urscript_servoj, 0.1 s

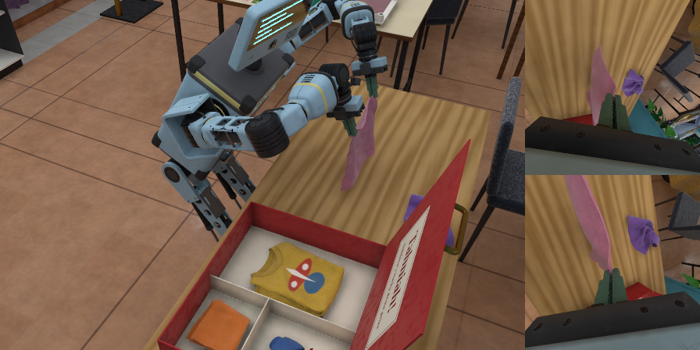R joints 145 24 -90 104 -84 87 -7, 500 -44 1101, 37 8 -93, 93 -5 36, 3. L joints 162 53 -112 116 -72 66 145, 499 192 1102, 37 -29 -88, 92 -3 39, 3. Torso joints 383. Base. Camera 793 -1297 2056, -32 67 -67, 90 44 0
servoj([2.5392, 0.4138, -1.5673, 1.8135, -1.4664, 1.5110, -0.1224]) # right
rq_move(249) # right
servoj([2.8343, 0.9186, -1.9524, 2.0160, -1.2483, 1.1503, 2.5345]) # left
rq_move(249) # left
set_torso([0.383])
set_base([0.000, 0.000, 0.0000])

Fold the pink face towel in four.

rq_move(245) # right
servoj([2.8340, 0.9189, -1.9520, 2.0165, -1.2495, 1.1497, 2.5346]) # left
rq_move(246) # left
set_base([0.000, 0.000, -0.0001])
